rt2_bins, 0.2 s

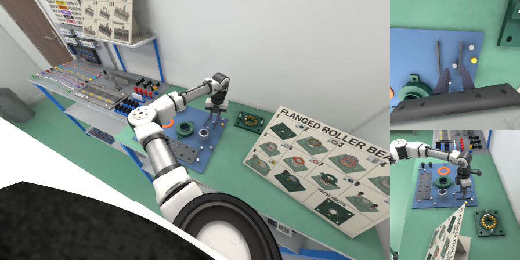R 766 165 912, 0 0 -100, 24 -97 0, 26. Base. Head 26 50. Camera 239 34 1438, 58 28 -77, 44 -90 0

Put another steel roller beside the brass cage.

0 127 128 122 128 128 128 195 128 128 128 128 128
